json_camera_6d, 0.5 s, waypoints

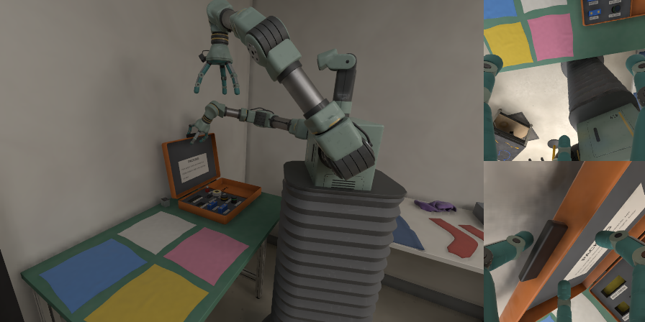R -293 -135 1357, -57 66 49, 67 72 -18, 80, tips 0 -48 146, 42 24 147, -42 24 147. L -81 -255 802, -3 96 28, 15 -27 95, 142, tips 0 82 147, 71 -41 147, -71 -41 147. Base. Camera 622, 4 -96 -28
{"right": {"position": [-0.293, -0.135, 1.357], "rotation": [0.477, -0.225, 0.850, 0.668, 0.721, -0.184], "gripper": 0.080, "thumb": [0.000, -0.048, 0.146], "index": [0.042, 0.024, 0.147], "middle": [-0.042, 0.024, 0.147]}, "left": {"position": [-0.081, -0.255, 0.802], "rotation": [-0.988, -0.075, 0.135, 0.151, -0.273, 0.950], "gripper": 0.142, "thumb": [0.000, 0.082, 0.147], "index": [0.071, -0.041, 0.147], "middle": [-0.071, -0.041, 0.147]}, "base": [0.000, 0.000, 0.000]}

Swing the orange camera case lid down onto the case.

{"right": {"position": [-0.292, -0.133, 1.357], "rotation": [0.484, -0.220, 0.847, 0.666, 0.720, -0.194], "gripper": 0.069, "thumb": [0.000, -0.040, 0.146], "index": [0.035, 0.020, 0.147], "middle": [-0.035, 0.020, 0.147]}, "left": {"position": [-0.081, -0.255, 0.802], "rotation": [-0.988, -0.077, 0.135, 0.151, -0.274, 0.950], "gripper": 0.142, "thumb": [0.000, 0.082, 0.147], "index": [0.071, -0.041, 0.147], "middle": [-0.071, -0.041, 0.147]}, "base": [0.000, 0.000, 0.000]}
